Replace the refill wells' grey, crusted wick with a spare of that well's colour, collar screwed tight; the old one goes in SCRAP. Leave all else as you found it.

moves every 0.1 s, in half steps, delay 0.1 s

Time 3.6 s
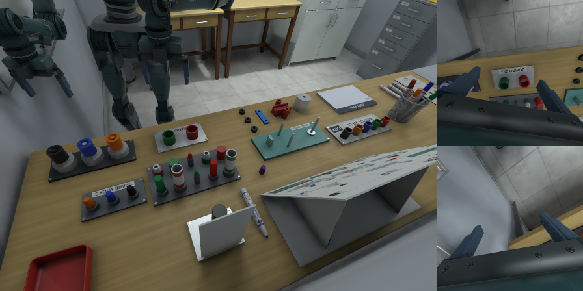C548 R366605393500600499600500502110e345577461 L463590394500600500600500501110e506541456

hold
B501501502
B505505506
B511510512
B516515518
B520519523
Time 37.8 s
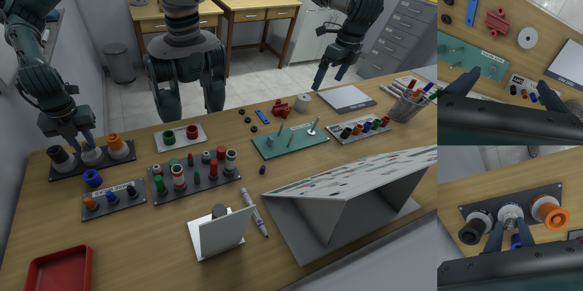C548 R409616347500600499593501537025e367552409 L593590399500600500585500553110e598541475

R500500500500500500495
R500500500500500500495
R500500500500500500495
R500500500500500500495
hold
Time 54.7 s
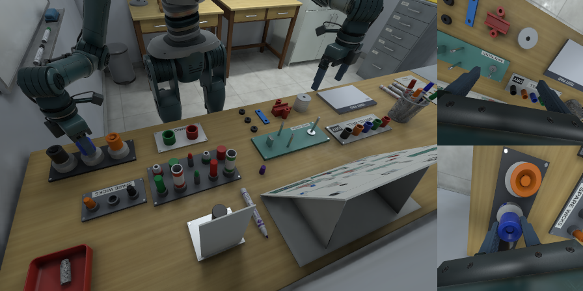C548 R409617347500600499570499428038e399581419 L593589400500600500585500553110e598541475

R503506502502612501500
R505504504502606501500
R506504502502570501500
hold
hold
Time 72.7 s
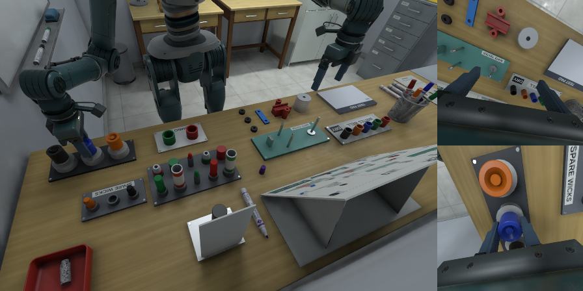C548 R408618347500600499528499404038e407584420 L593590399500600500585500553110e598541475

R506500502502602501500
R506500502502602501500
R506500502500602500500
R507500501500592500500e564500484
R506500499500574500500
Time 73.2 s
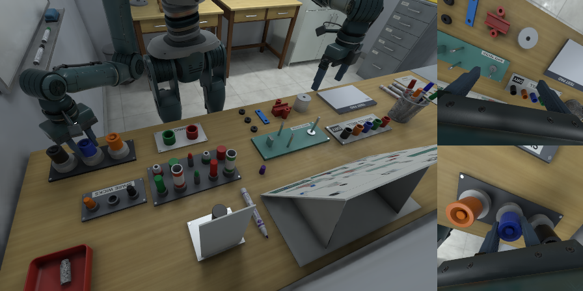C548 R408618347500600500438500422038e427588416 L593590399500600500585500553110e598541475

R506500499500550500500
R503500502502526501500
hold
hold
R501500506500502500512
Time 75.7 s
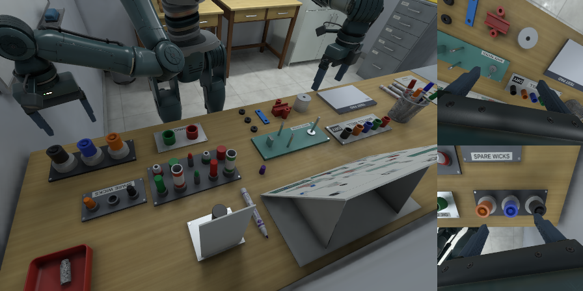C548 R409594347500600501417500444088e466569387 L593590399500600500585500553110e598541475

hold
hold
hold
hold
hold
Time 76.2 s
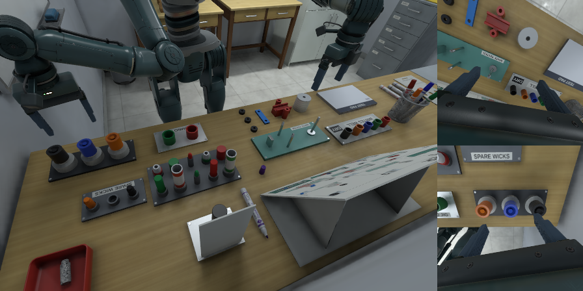C548 R409594347500600501417500444088e466569387 L593590399500600500585500553110e598541475

done
